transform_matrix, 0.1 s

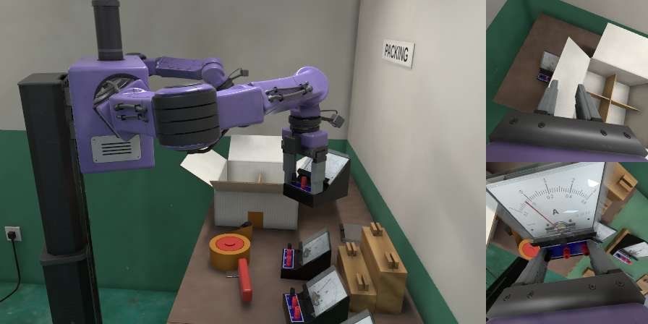R 440 -338 266, 3 -1 -100, 35 -94 2, 73. L 510 289 281, 60 -13 -79, -20 -98 0, 34. Base. Camera 63 -1099 601, 28 90 -32, 96 -29 1
right matrix: 0.936 0.352 0.026 0.440 0.352 -0.936 -0.007 -0.338 0.022 0.016 -1.000 0.266; gripper: 0.073
left matrix: 0.774 -0.202 0.600 0.510 -0.159 -0.979 -0.125 0.289 0.613 0.002 -0.790 0.281; gripper: 0.034
base: 0.000 0.000 0.000

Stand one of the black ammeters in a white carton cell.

right matrix: 0.882 0.471 0.024 0.457 0.471 -0.882 0.004 -0.271 0.023 0.007 -1.000 0.273; gripper: 0.063
left matrix: 0.774 -0.203 0.600 0.510 -0.158 -0.979 -0.126 0.289 0.613 0.003 -0.790 0.281
